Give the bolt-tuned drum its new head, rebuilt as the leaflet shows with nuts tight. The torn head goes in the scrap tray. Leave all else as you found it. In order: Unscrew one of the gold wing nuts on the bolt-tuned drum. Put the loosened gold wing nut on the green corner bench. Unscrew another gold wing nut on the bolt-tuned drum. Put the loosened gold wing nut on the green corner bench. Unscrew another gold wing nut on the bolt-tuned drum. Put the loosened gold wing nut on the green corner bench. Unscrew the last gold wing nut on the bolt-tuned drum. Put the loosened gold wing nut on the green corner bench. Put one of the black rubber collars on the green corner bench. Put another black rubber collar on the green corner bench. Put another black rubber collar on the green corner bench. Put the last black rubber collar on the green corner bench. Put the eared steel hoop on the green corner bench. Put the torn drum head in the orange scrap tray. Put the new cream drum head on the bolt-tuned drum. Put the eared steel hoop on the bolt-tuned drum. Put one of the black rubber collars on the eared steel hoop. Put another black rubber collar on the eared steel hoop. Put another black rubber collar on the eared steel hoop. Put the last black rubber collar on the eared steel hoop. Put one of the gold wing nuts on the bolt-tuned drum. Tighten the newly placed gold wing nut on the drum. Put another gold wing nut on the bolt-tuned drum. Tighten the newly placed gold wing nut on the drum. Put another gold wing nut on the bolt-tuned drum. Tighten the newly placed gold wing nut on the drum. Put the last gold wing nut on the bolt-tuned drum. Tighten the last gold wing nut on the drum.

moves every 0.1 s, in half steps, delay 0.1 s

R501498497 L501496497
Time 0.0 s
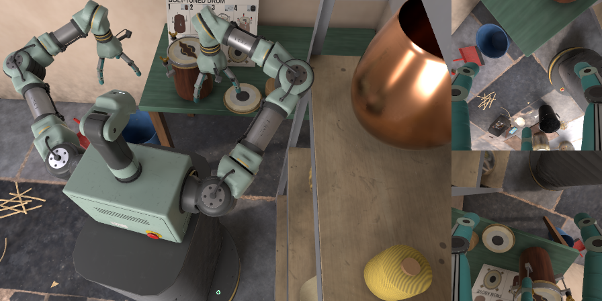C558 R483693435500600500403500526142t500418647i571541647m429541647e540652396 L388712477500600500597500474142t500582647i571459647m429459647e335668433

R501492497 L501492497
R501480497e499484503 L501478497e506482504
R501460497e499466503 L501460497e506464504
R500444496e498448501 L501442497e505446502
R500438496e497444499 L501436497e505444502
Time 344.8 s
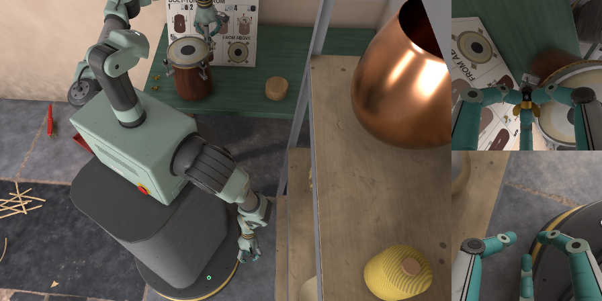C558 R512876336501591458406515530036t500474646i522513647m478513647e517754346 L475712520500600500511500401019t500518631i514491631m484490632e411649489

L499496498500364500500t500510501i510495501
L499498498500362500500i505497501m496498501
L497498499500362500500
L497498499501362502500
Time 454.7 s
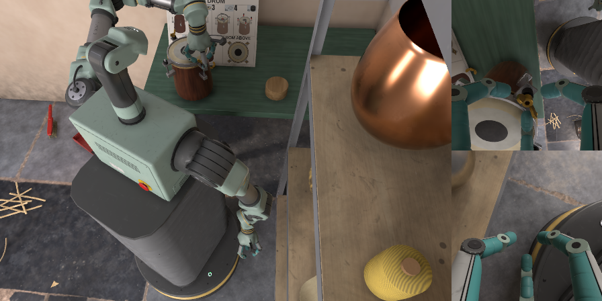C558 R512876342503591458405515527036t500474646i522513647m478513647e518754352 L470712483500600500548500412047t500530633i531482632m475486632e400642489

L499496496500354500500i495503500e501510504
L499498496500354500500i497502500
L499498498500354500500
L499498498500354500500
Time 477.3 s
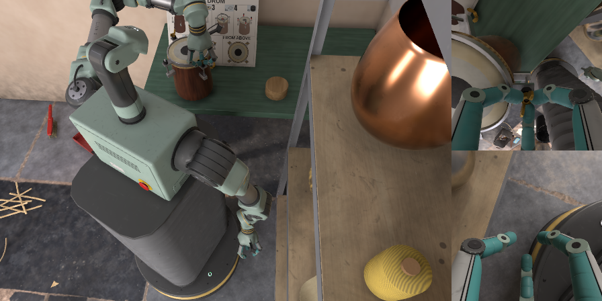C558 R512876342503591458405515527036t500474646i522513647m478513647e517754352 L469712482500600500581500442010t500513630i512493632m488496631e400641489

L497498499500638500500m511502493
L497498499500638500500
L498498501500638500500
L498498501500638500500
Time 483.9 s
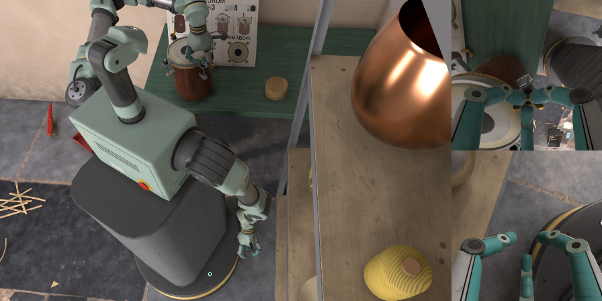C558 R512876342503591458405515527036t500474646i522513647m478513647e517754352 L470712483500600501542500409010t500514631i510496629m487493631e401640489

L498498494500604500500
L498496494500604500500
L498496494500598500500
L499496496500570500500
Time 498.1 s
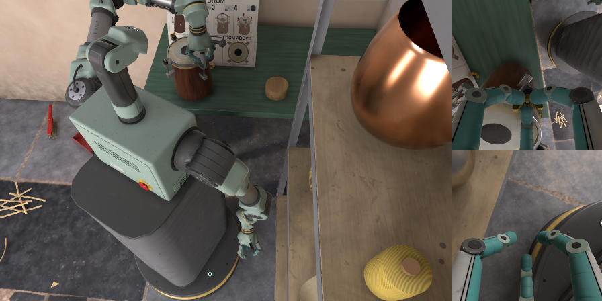C558 R512876342503591458405515527036t500474646i522513647m478513647e518754352 L470712483500600500512500401010t500514631i510494631m488493631e401639489

hold
hold
hold
L499494496500528500500
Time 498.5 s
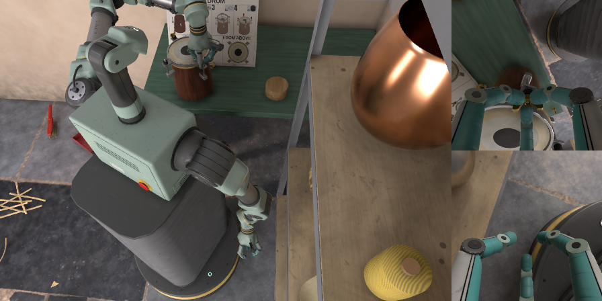C558 R512876342503591458405515527036t500474646i522513647m478513647e518754352 L470712483500600500494500400010t500514631i510494631m488493631e401639488

L499494496500552500500
L499494496500552500500
hold
Lt499496497i491504492m510503494
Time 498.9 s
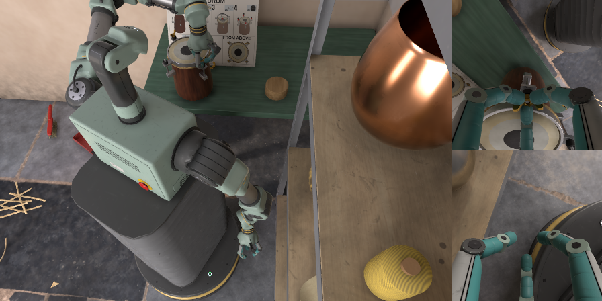C558 R512876342503591458405515527036t500474646i522513647m478513647e518754352 L470712482500600500470500405010t500514631i510494631m488493631e402638488

Lm511504494
Lt499495497i489505491m512504493
L499496496499504498500t499496497i492504492m510504494
L499496496499530498500
L499496496499552498500
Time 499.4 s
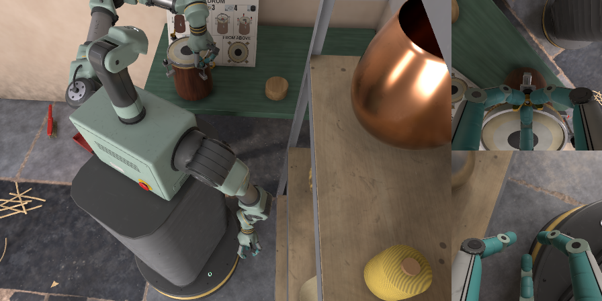C558 R512876342503591458405515527036t500474646i522513647m478513647e518754352 L470712482500600500465500406010t500514631i510494631m488493631e401638488

L499496496500550500500t499495497i490505491m512505493
Lt499496497i491504492m511504493
Lt499496497
Lt499494496i489505490m512505492
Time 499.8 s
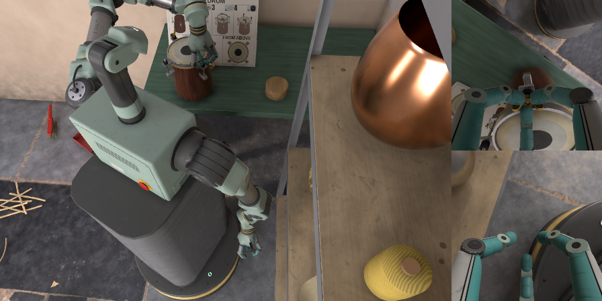C558 R512876342503591458405515527036t500474646i522513647m478513647e518754352 L470712482500600500445500416010t500514631i510494631m488493631e402638488

Lt499496497i491504492m511504493
L499494496500506500500t499496497
L499494496500530500500t499496497
L499494496500552500500
L499494496499548498500t499494496i489505490m513505491
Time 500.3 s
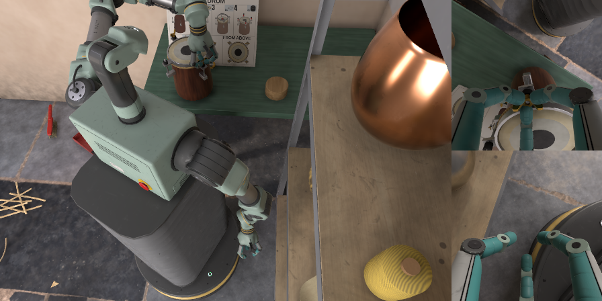C558 R512876342503591458405515527036t500474646i522513647m478513647e518754352 L470712482500600500434500425010t500514631i510494631m488493631e402637488

L499494496499528498500t499496497i491504492m511505493
Lt499495497i490505491m512505492
Lt499494496i488506490m514506491
Lt499492495i487507488m515507489
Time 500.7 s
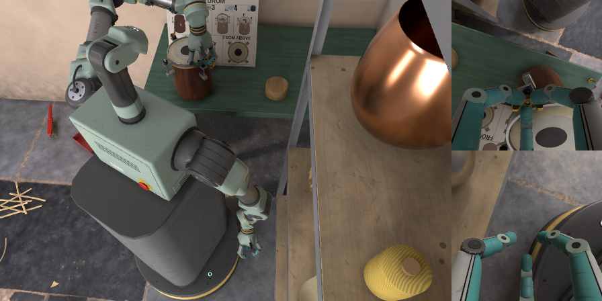C558 R512876342503591458405515527036t500474646i522513647m478513647e518754352 L470712482500600499426500433010t500514631i510494631m488493631e401637488

L499494496502504499500t499492495m516507489
L499494496502530499500t499492495
L499494496500552500500t499493495
L499494496500550500500t499493495m515507489
Lt499493495m515506490
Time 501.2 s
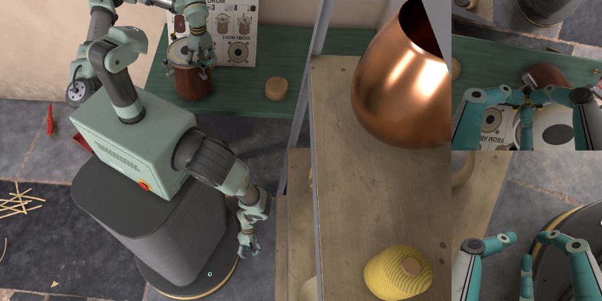C558 R512876342503591458405515527036t500474646i522513647m478513647e518754352 L470712482500600500413500451010t500514631i510494631m488493631e402637488

hold
Lt499493496i488506489
hold
Lt499495497i491505492m512505493
Lt500498499i497502498m504502498
Lt500501500i501500500m499500500
Lt500502500i502499500m498499500
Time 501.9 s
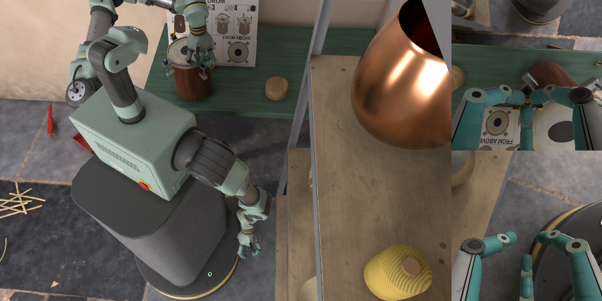C558 R512876342503591458405515527036t500474646i522513647m478513647e518754352 L470712482500600500411500455011t500514631i510494631m487492631e402637488

Lt500503500i503498500m497498500
Lt500504500i504497500m497498500
Lt500512501i512493501m489494500
Lt500513502i512493501
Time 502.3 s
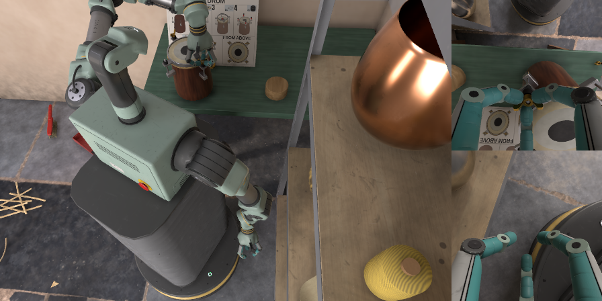C558 R512876342503591458405515527036t500474646i522513647m478513647e518754352 L470712482500600500411500455019t500518631i514492631m484490632e402636488

Li510494501m492496501
hold
Lt500501500
hold
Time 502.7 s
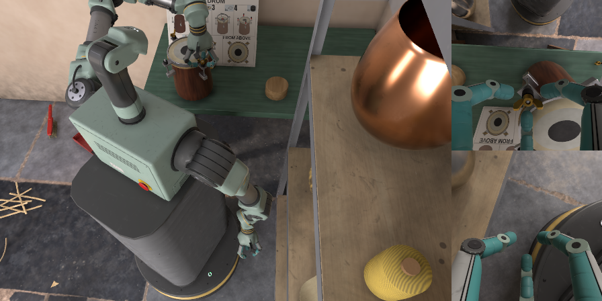C558 R512876342503591458405515527036t500474646i522513647m478513647e518754352 L470712482500600500411500455043t500530633i525485632m475486633e402637488

Li501500500
hold
L499498498
hold
L499498498500494500500
L499498498500456500500
L499498498500414500500
L497498499500380500500
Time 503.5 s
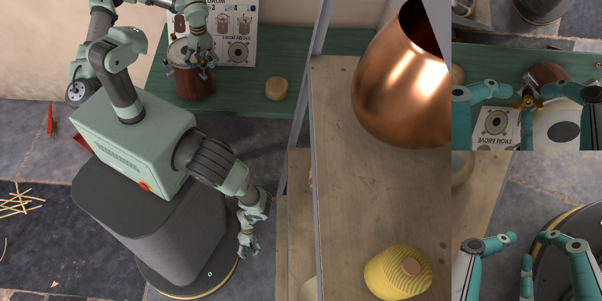C558 R512876342503591458405515527036t500474646i522513647m478513647e518754352 L470712482500600500418500443043t500530633i526485632m475486633e402637488

L497498499500370500500
L497498497500368500500
L499498496500368500500
L499496498500368500500
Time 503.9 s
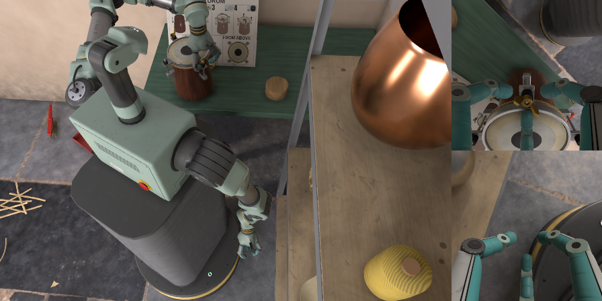C558 R512876342503591458405515527036t500474646i522513647m478513647e518754352 L470712482500600500481500402043t500530633i526485632m475486633e401639488

L497496499500366500500
L497498499500366500500
L497498499502366499500
L499498498502368499500
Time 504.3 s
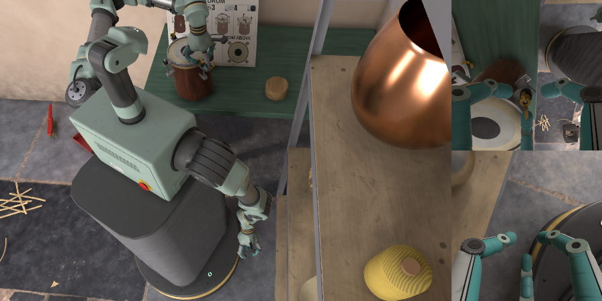C558 R512876342503591458405515527036t500474646i522513647m478513647e518754352 L470712482500600500557500418043t500530633i526485632m475486633e401641489

L499498498502368499500
L499498498500368500500
L497498499500368500500e503510503
L499498498500368500500
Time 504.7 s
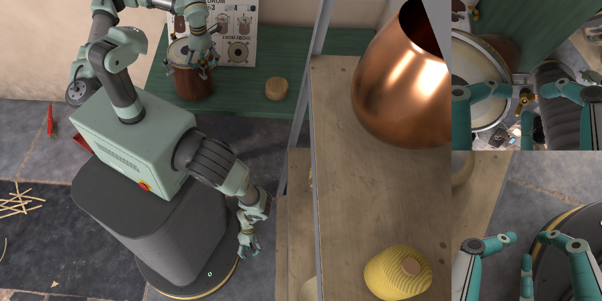C558 R512876342503591458405515527036t500474646i522513647m478513647e518754352 L470712482500600500599500484043t500530633i526485632m475486633e401643490

L499496498500374500500
L499498496500412500500
L497498499500454500500
hold
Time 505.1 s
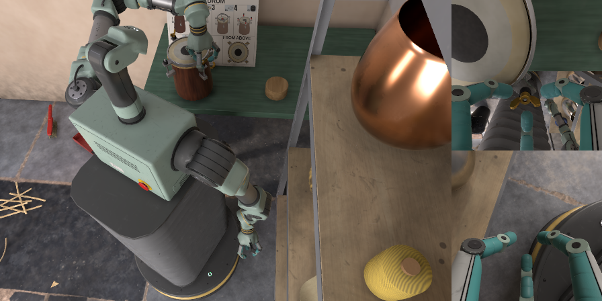C558 R512876342503591458405515527036t500474646i522513647m478513647e517754352 L470712482500600500587500549043t500530633i526485632m475486633e401645490

hold
hold
L497498499t500495500i496502500m504502500
L494498502t500487500i490506500m511506500
L494498502500498500500i490506500
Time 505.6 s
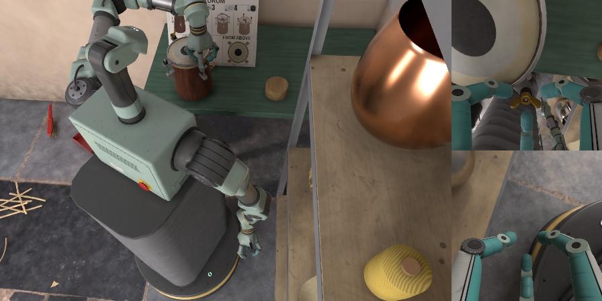C558 R512876342503591458405515527036t500474646i522513647m478513647e517754352 L470712482500600500586500551039t500527633i524486632m476486633e401645490

Lt500490500i490506500m511506500
Lt500494500i495502500m505503500
Lt500502500i495502500m504502500
Lt500501498i496502498m504502497
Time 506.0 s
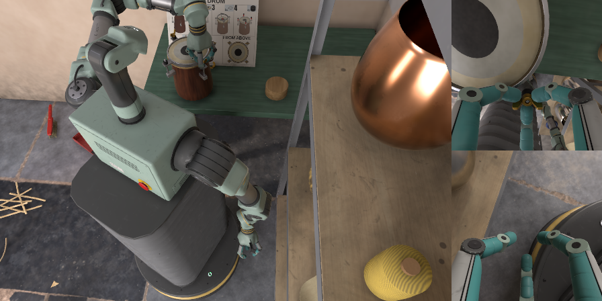C558 R512876342503591458405515527036t500474646i522513647m478513647e517754352 L469712483499600500586500552015t500516634i514492633m487492633e400645490

L499498498500508500500t500496495i490506493m510506492
L499498498499530498500t500490492i485508487m515509487
L500496500499558498500i487507489
L500494500501576497500i488506490
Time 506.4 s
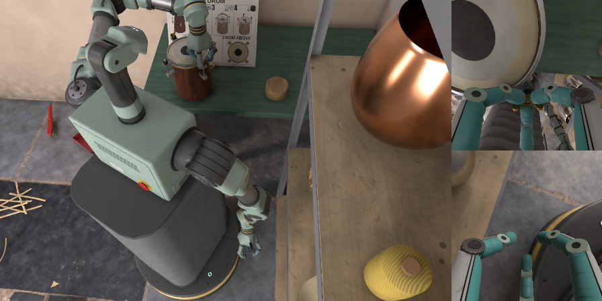C558 R512876342503591458405515527036t500474646i522513647m478513647e517754352 L469712483500600499592500538010t500515630i511495630m488494631e400645490

L502494499502578499500t500493496i489505492m514507490
L501494497502556499500m514507489
L501494497t500492495i488506490m515508488
Lt500491494i487506489m516509487
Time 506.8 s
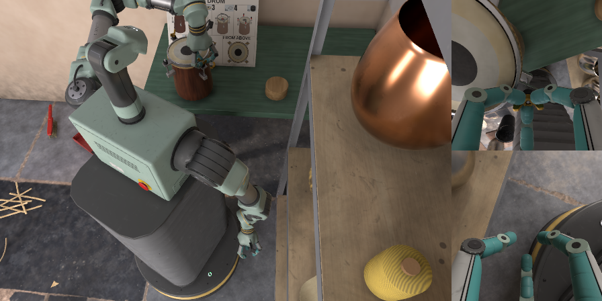C558 R512876342503591458405515527036t500474646i522513647m478513647e517754352 L469712483500600500600500503010t500514630i510495630m488494631e400643490

hold
Lt500492494
L501494497500504500500t500493495i488506490m515508488
L501494497500530500500
L501494497502552499500
L501494497502550499500i489505491
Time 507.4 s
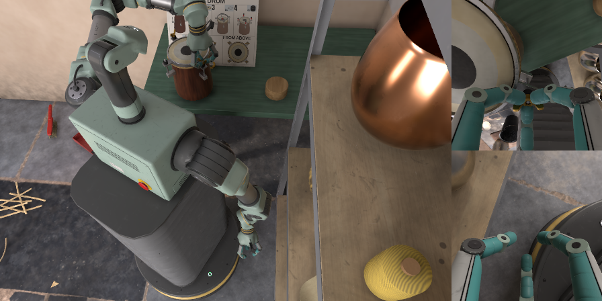C558 R512876342503591458405515527036t500474646i522513647m478513647e517754352 L469712483500600499600500494010t500514630i510495630m488494632e400643490

Lm515507489
hold
hold
L501494497500530500500
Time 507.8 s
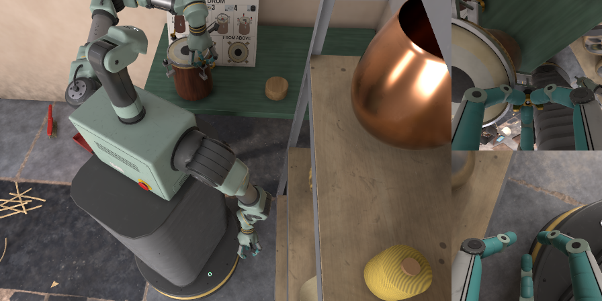C558 R512876342503591458405515527036t500474646i522513647m478513647e517754352 L469712483500600500597500477010t500514630i510495630m488494632e400643490

L501494497500554500500
L501494497500554500500
hold
hold
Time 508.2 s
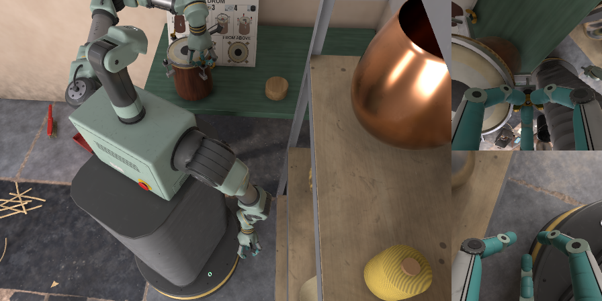C558 R512876342503591458405515527036t500474646i522513647m478513647e517754352 L470712483500600500588500453010t500514630i510495630m488494632e401642490

hold
hold
L500494496502530499500t500494496i490506492
L500494496502554499500
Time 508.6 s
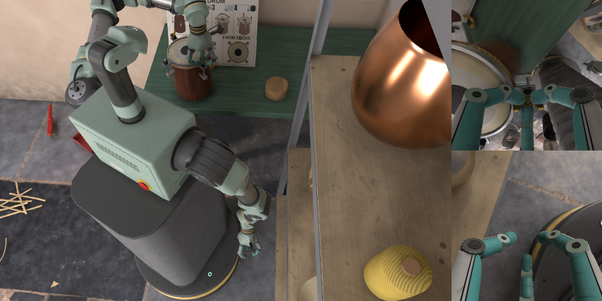C558 R512876342503591458405515527036t500474646i522513647m478513647e517754352 L470712483500600500586500450010t500514630i510495630m488494632e401642490

L500494496502552499500
L500494496500530500500
Li491506491m514506489
Li491505492m513507490
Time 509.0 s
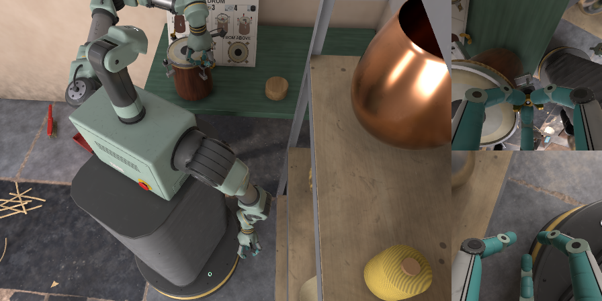C558 R512876342503591458405515527036t500474646i522513647m478513647e517754352 L470712483500600500572500431010t500514631i510495631m488494632e401641489

hold
L500494496499504498500
L500494496499528498500
L500494496500552500500
L500494496502550499500
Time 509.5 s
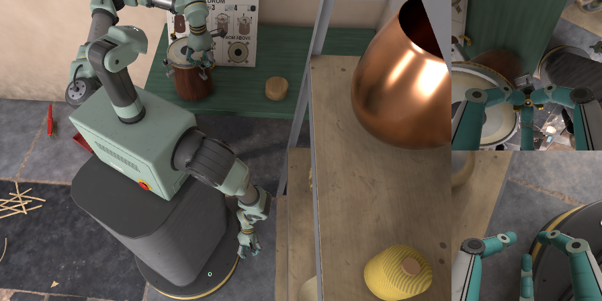C558 R512876342503591458405515527036t500474646i522513647m478513647e517754352 L470712483500600499567499425010t500514631i509494631m487494632e401641489

L500494494502530499500
L498494494
hold
hold
